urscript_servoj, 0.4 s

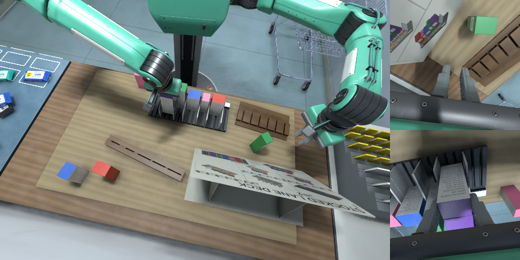R joints 119 23 -119 104 -52 72 75, 491 -56 143, -26 4 -97, -17 -99 0, 48. L joints 101 53 -92 82 95 -98 137, 655 396 196, 0 0 -100, -95 -30 0, 18. Torso joints 593. Base. Camera 876 19 728, -39 5 -92, -3 100 7
servoj([2.0693, 0.3935, -2.0781, 1.8160, -0.9011, 1.2534, 1.3032]) # right
rq_move(143) # right
servoj([1.7673, 0.9250, -1.5985, 1.4363, 1.6657, -1.7132, 2.3889]) # left
rq_move(214) # left
set_torso([0.593])
set_base([0.000, 0.000, 0.0000])

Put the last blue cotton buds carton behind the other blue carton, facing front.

servoj([2.0689, 0.3947, -2.0792, 1.8172, -0.9020, 1.2536, 1.3031]) # right
rq_move(108) # right
set_base([0.000, 0.000, -0.0003])
